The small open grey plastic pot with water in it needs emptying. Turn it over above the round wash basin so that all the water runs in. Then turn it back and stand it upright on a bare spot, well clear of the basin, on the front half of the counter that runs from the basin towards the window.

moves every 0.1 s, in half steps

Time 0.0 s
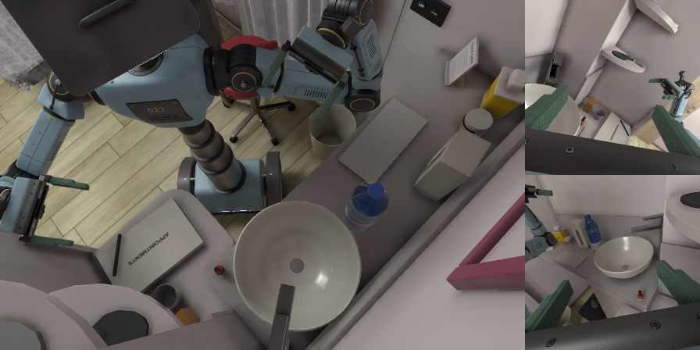C569 R381667293595531488488499401110e301713328 L495646340444517419419468549110e542709385

hold
R500494500 L500494500
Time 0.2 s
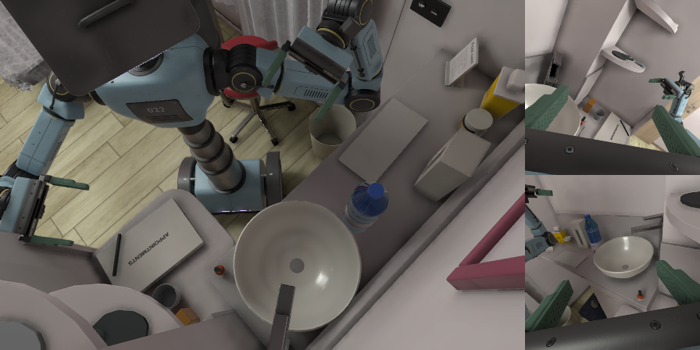C569 R381667293595531488488499401110e301713328 L495646340444517419419468549110e542709385

R500482500e500482500 L500482500e500482500
R500464500e500464500 L500466500e500466500
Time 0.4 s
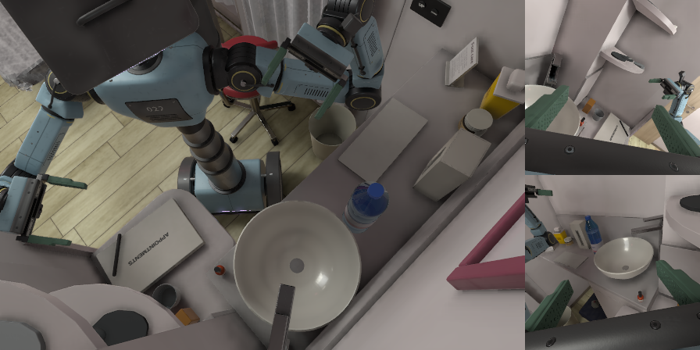C569 R381664293595531488488499401110e301711327 L495643340444517419419468549110e543707385

R500452500e500454497 L500454500e501452502
R500452500e500454497 L500452500e504450502
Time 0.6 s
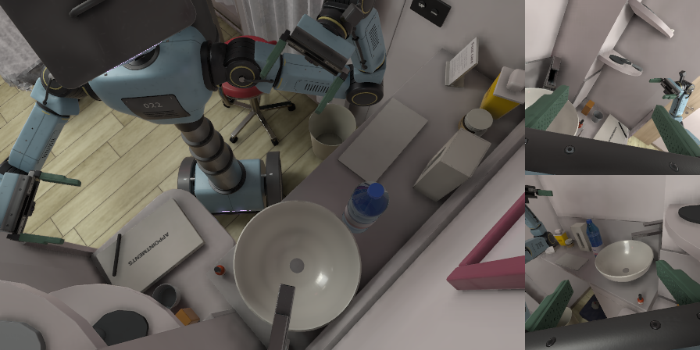C569 R381658293595530488488499401110e301706327 L495638340444517419419468549110e543702385

R500460500e502462499 L500458500e500458500
R500460500e500460500 L500460500e500460500
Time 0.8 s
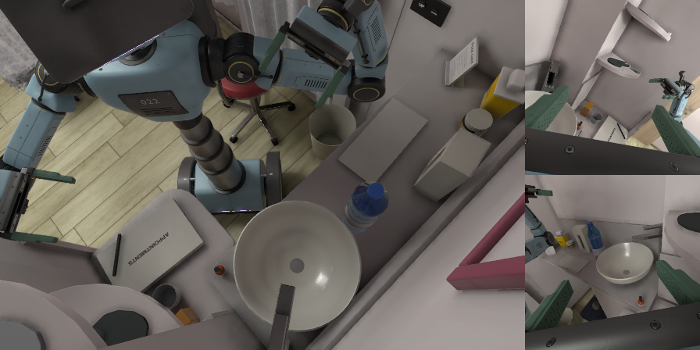C569 R381654293595530488488499401110e302702327 L495633340444517419419468549110e543697385

R500462500e498462501 L500462500e500464500
R500468500e500466503 L500468500e499468498
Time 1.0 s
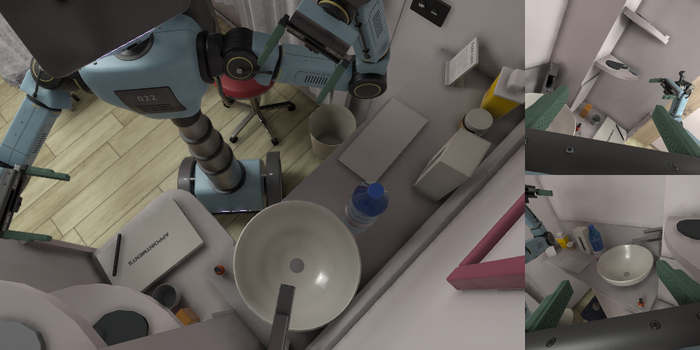C569 R381650293595531488488499401110e301697327 L495629340444517419419468549110e543693385

R500480500e499478506 L500480500e495482496
R500494500
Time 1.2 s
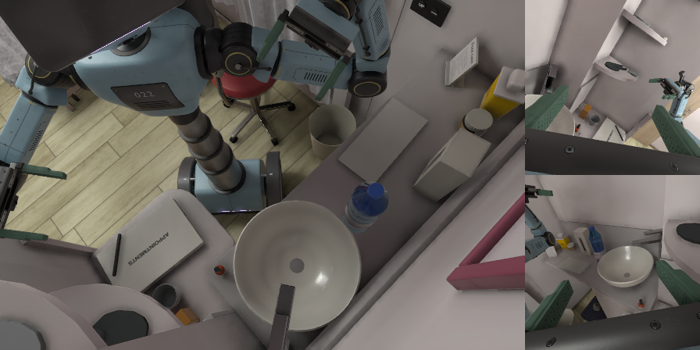C569 R381648293595531488488499401110e301694327 L495627340444517419419468549110e543691385

hold
hold
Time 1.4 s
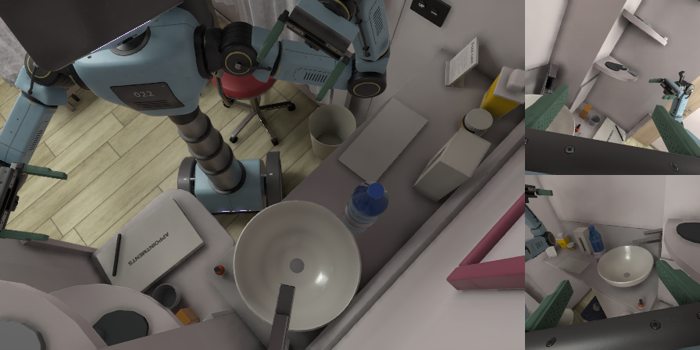C569 R381648293595531488488499401110e301695328 L495628340444517419419468549110e542691385

hold
hold
L500506493500500500485
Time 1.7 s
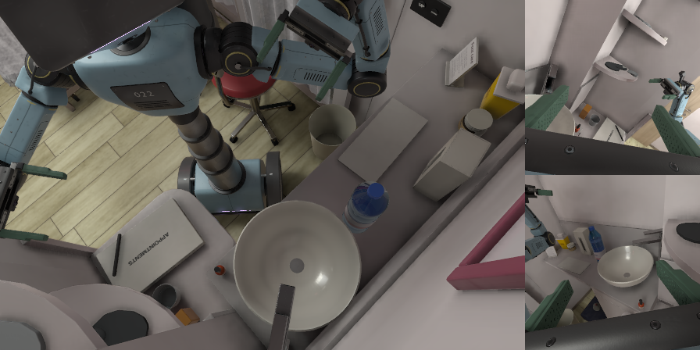C569 R381648293595531488488499401110e301694328 L495628340444517419419468549110e542691385

L498514484
L497528472502502499500
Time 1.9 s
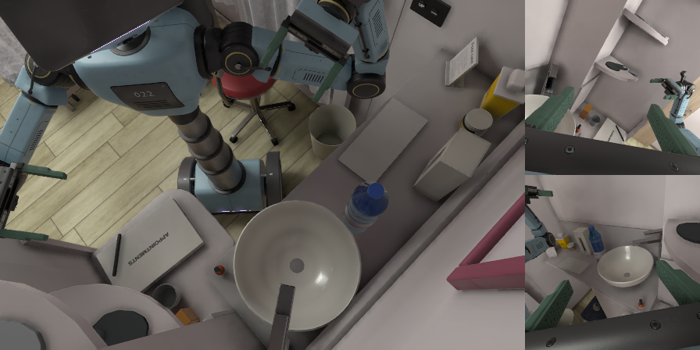C569 R381648293595531488488499401110e301694328 L495629339444517419419468549095e542692384

L494540459502504496500
L492554443502504496500
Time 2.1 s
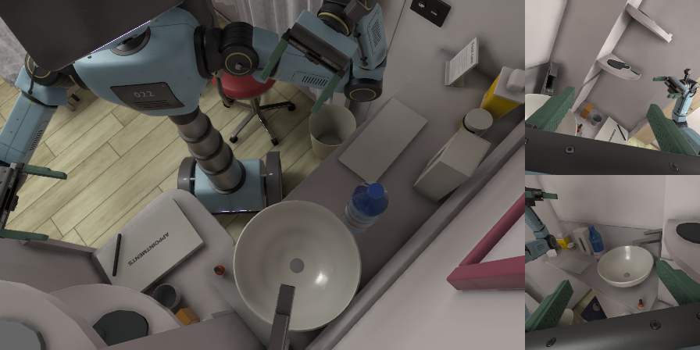C569 R381648293595531488488499401110e301694328 L494633334443518420419469550095e541696384

L488566434502504496500
L483572430502506496500
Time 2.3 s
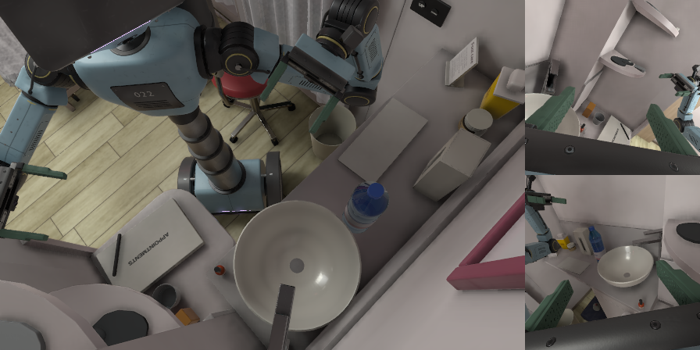C569 R381648293595531488488499401110e301694328 L493641327442520421420470551095e538702383

L479574428502506496500
L474574432502504493500
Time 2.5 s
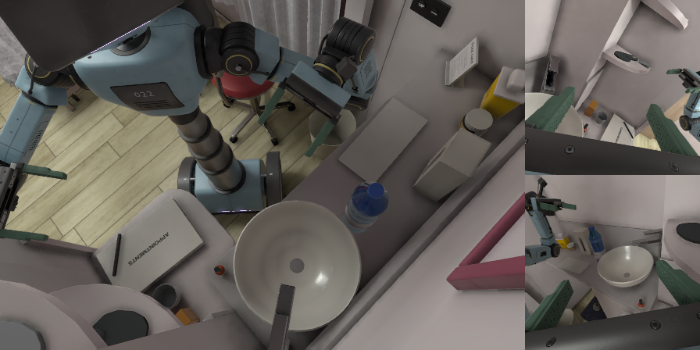C569 R381648293595531488488499401110e301694328 L491649319441521422420471553095e535707383

L469576436502504493500
L465576437502506493500
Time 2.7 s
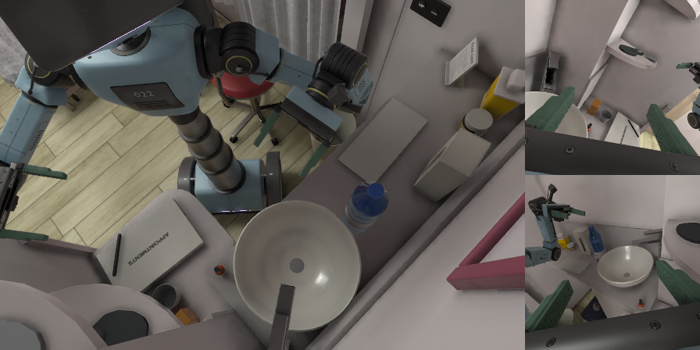C569 R381648293595531488488499401110e301694328 L487657312440524424421472554095e533711383

L460576437502506493500
L455576441504504492500
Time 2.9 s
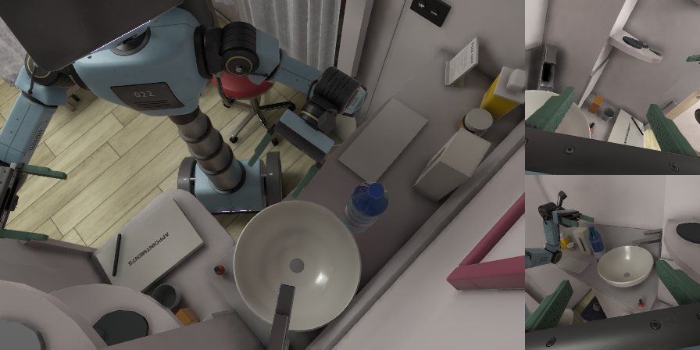C569 R381648293594531488488499401110e301694328 L483665305438526426421474556095e531714383

L449574446504504492500
L444572449504504492500
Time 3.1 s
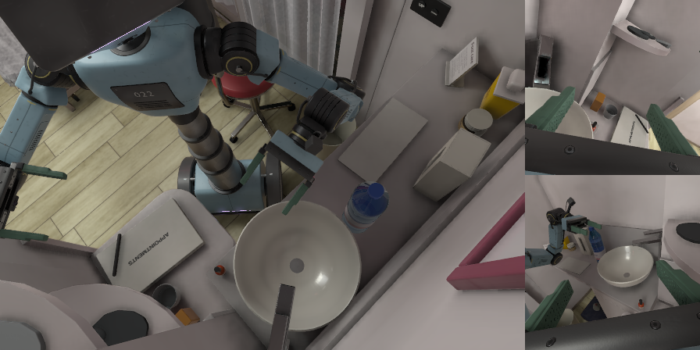C569 R381648293594531488488499401110e301694328 L477674299438529427422475557095e530716382

L442572453504504492500
L437572457506504491500
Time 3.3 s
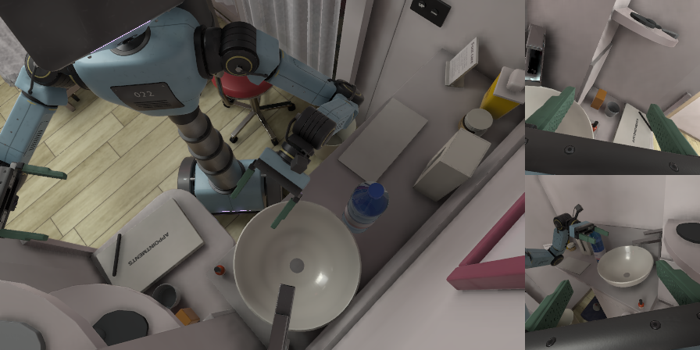C569 R381648293594531488488499401110e301694328 L470682294437532429422477558095e529717381

L434572459506502491500
L431570462504502489500
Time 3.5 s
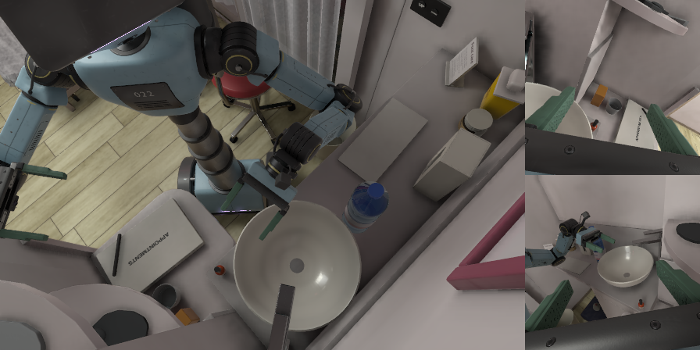C569 R381648293594531488488499401110e301694328 L463690290438536430422479559095e527718377

L431570465504502489500
L429570466504500489500
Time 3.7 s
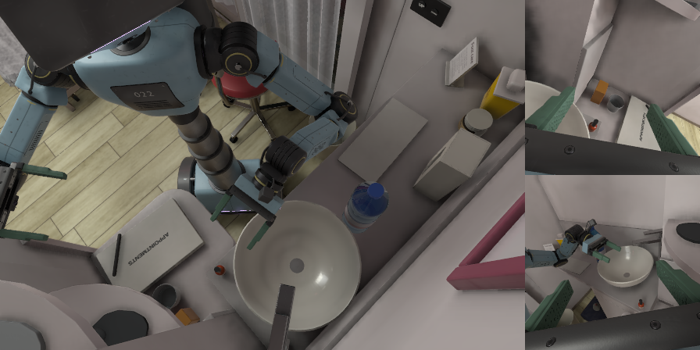C569 R381648293594531488488499401110e301694328 L455697286439539432422481559095e524720373

L427570470506500488500
L426568471506500488500
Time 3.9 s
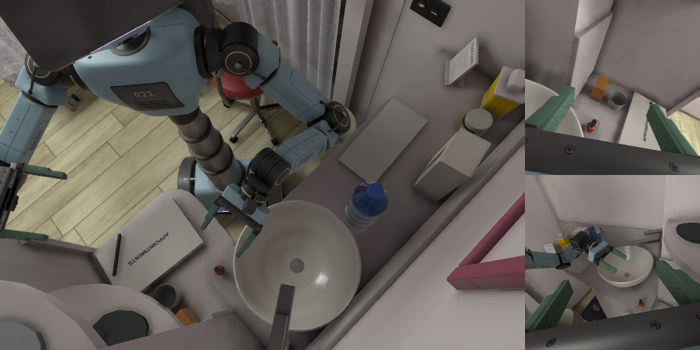C569 R381648293594531488488499401110e301694328 L447705282440543432421483559095e518724368

L427568473506500488500
L427570473507498490500
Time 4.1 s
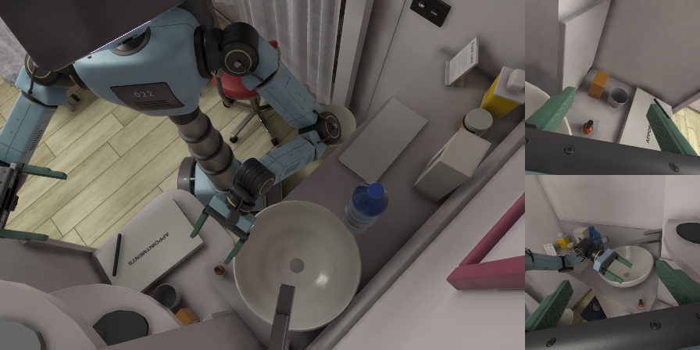C569 R381648293594531488488499401110e301694328 L438713279442547433421486559095e512727363

L427570473508498487500
L428570474508498487500
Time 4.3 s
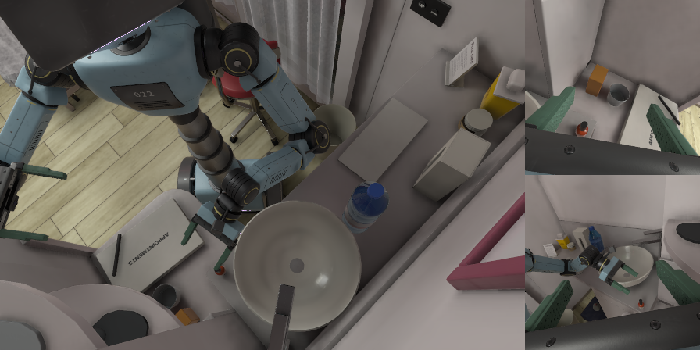C569 R381648293594531488488499401110e301694328 L430720276445552434419488558095e504731359

L430572473508498487500
L431574472508498487500
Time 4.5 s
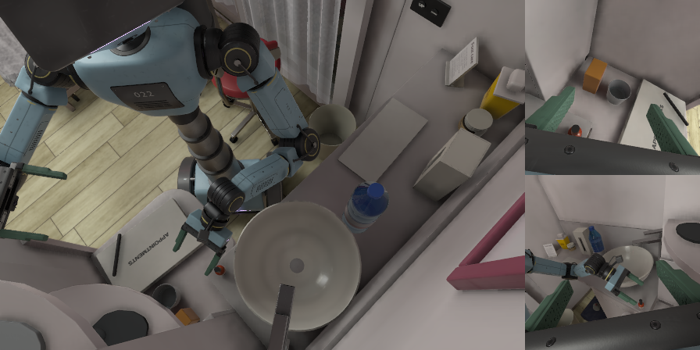C569 R381648293594531488488499401110e301694328 L422728273448556436418490557095e497733356

L433576471508498487500
L436574471508498487500
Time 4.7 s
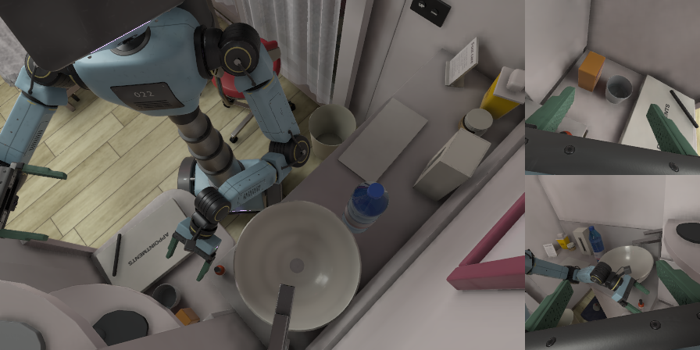C569 R381648293594531488488499401110e301694328 L415736270452561437418493556095e489735353

L437576470508496487500
L440576467507496490500
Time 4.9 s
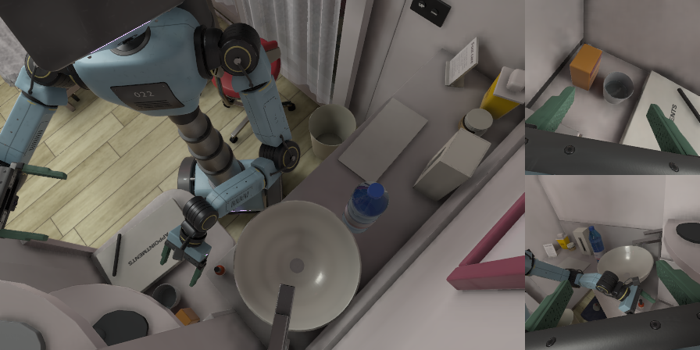C569 R381648293594531488488499401110e301694328 L407745267456565438417496555095e482735351

L446574468507496490500
L457564473507498490500
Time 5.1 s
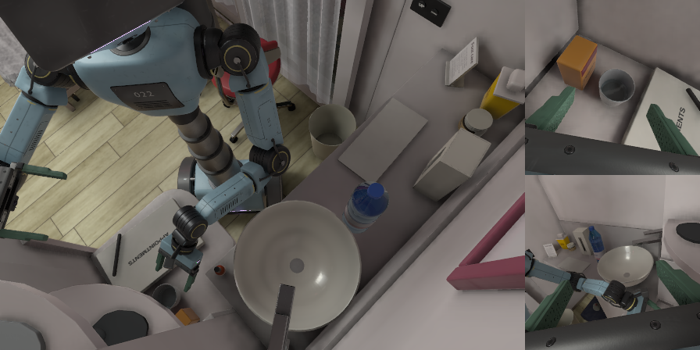C569 R381648293594531488488499401110e301694328 L401753263459568439416498554095e475735348

L468552477506498491500e468486474
L480536483e486484475
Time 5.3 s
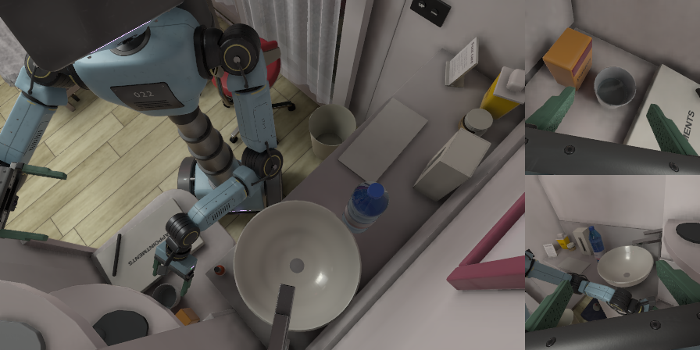C569 R381648293595531488488499401110e301694328 L397759261462571441416500554095e470734345

L489520488502498499500e495488484
L496510495
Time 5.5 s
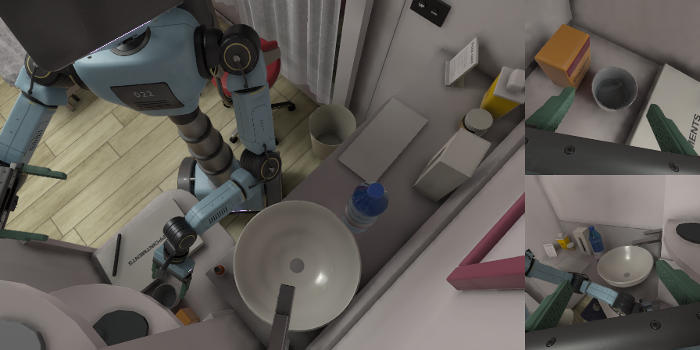C569 R381648293595531488488499401110e301694328 L396761259463572441415500553095e470732343

hold
hold
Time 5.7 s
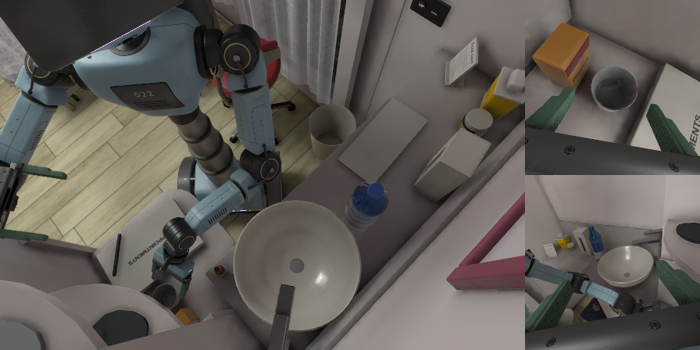C569 R381648293595531488488499401110e301694328 L395762259463572441415500553095e470732343

hold
L496506495
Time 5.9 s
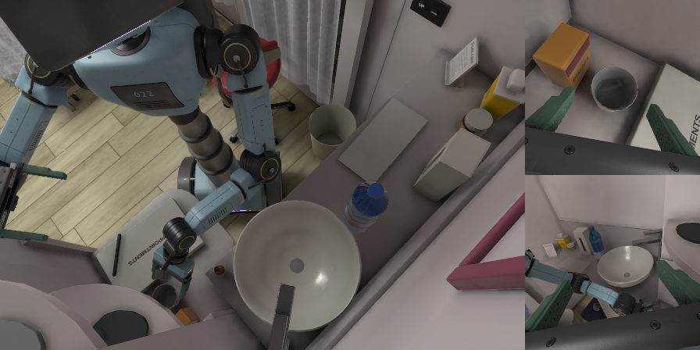C569 R381648293595531488488499401110e301694328 L395762259463572441415500553095e470732343

L492516489
L487528480
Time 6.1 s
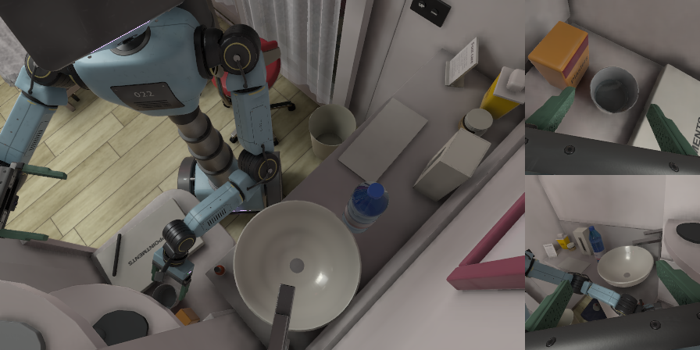C569 R381648293595531488488499401110e301694328 L394764258463572441415500553095e468732343

L484538472
L483544470
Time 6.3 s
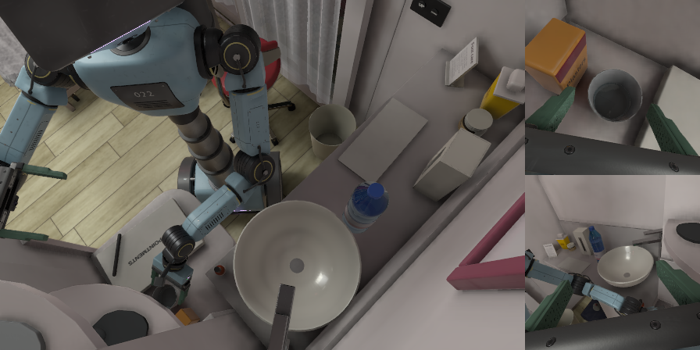C569 R381648293595531488488499401110e301694328 L392769254463572441415500553095e465731342

L482546473500500500496
L487538480
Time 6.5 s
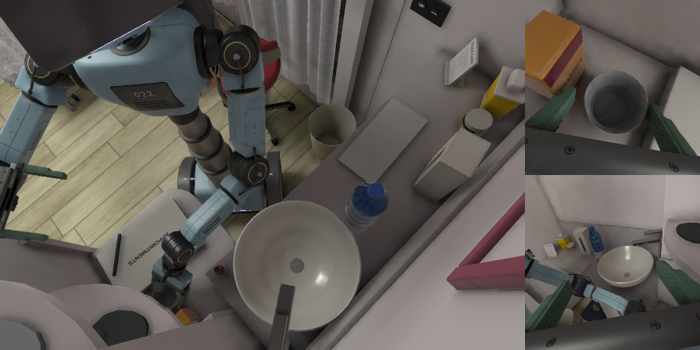C569 R381648293595531488488499401110e301694328 L390774251463572441415500553091e462730340

L493528488500500500496
L495518494500500500496
